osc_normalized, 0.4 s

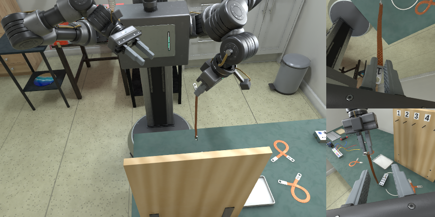R 478 -18 447, 59 69 -41, 78 -62 7, 39. L 557 154 357, -26 -37 -89, 70 -70 9, 13. Base. Camera 1114 26 849, -70 0 -71, 5 100 -5

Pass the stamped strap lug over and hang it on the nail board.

[0.157, 0.174, -0.079, 0.015, -0.064, -0.057, 0.36, 0.011, -0.332, 0.196, -0.308, 0.296, 0.008, 0.84, 0.000, 0.000, 0.000]
